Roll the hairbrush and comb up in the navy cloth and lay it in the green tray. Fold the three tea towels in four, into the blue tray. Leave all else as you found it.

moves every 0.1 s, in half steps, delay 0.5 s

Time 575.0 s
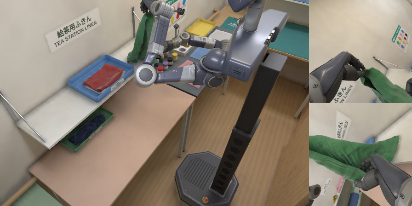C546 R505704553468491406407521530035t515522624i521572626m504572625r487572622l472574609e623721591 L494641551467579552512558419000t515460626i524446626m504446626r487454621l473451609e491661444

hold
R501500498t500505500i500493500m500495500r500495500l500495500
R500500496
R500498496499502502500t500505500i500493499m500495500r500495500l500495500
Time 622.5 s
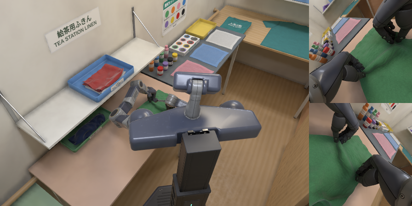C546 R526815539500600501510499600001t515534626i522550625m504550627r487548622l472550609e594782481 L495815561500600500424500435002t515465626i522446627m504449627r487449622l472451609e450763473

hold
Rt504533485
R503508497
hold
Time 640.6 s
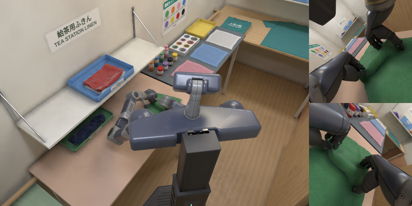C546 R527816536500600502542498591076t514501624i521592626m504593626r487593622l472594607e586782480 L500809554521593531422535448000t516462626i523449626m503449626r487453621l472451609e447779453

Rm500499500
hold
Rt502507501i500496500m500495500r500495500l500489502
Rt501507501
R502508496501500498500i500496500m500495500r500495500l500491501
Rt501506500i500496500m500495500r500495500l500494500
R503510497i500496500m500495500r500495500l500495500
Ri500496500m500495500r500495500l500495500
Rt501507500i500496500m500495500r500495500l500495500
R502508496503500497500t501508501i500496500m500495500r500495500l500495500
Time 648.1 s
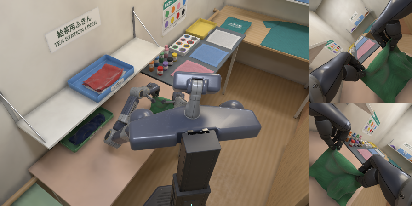C546 R535788532493593535504465594000t515534624i521549625m505549626r487547622l472549609e604787471 L504782543518591536439539431000t516462626i523449626m504449626r487453621l472451609e444779447

R515478495505480498500 L511478474500482496500e513510495
R513480495503480497500 L511478474500480496500e513510499
R512480496503480497500 L511480472502480496500e518512499
R512480496504480500500 L511482472502480496500
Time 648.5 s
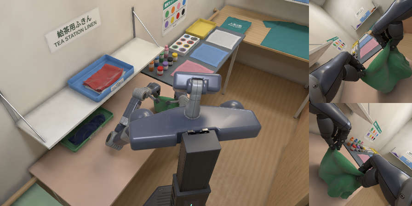C546 R538782531491592538491461591000t515534624i521549625m505549626r487547622l472549609e610787469 L506777538515591538449541424000t516462626i523449626m504449626r487453621l472451609e446782445

R512482496504482500500 L511482474500482496500
R510484498503484499500 L510484476499484497500
R507488499503486499500 L508488480501486498500
R505492498503490499500 L506492485501490498500
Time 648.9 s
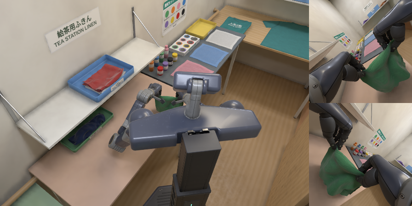C546 R540778530487591540476458588000t515534624i521549625m505549626r487547622l472549609e616786467 L508773533513590541462543418000t516462626i523449626m504449626r487453621l472451609e450785444

R503494497503494499500 L502494490501494498500
L500496494
hold
hold
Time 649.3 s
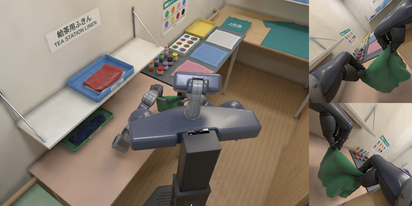C546 R542775530482590540465456583000t515534624i521549625m505549626r487547622l472549609e622784465 L510770528510590543474544414000t516462626i523449626m504449626r487453621l472451609e454787445

hold
hold
R499500497
L499500497
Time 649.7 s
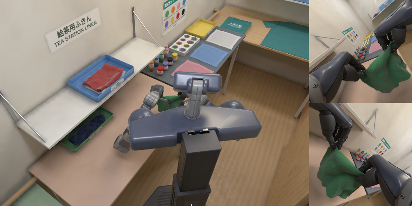C546 R543774530481590541462455581000t515534624i521549625m505549626r487547622l472549609e623784464 L510769527509590543477544413000t516462626i523449626m504449626r487453621l472451609e455787445

R499500497
hold
hold
hold
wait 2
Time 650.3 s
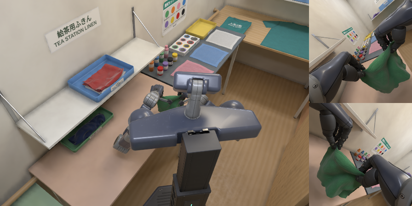C546 R542774530481590540462455581000t515534624i521549625m505549626r487547622l472549609e623784464 L510769527509590543477544413000t516462626i523449626m504449626r487453621l472451609e455787444

B500500501
B500498506
B500495516
B500492528
B501489539
B501487548
B501485556
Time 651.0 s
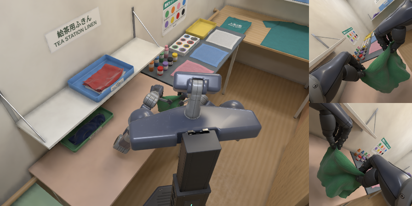C546 R542774530481590540462455581000t515534624i521549625m505549626r487547622l472549609e623784465 L510769527509590543477544413000t516462626i523449626m504449626r487453621l472451609e455787444

B502482563
B502480569
B502480573
B502479576
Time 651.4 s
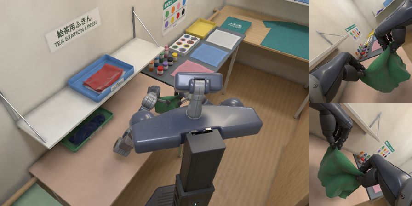C546 R532774530477590538453455576000t515534624i521549625m505549626r487547622l472549609e620784474 L501769523504590544487544411000t516462626i523449626m504448626r487453621l472451609e456787435

B502478577
B502479577
B503480575
B502480572
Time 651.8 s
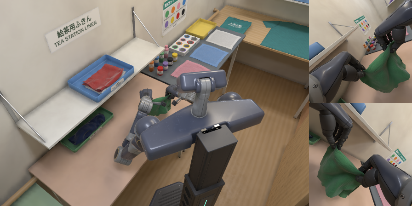C546 R515774528469590532438456565000t515534624i521549625m505549626r487547622l472549609e613784492 L486769515495590544506544410000t515462626i523449626m504448626r487453621l472451609e460787419

B502481567
B501483560
B501486552
B501488543
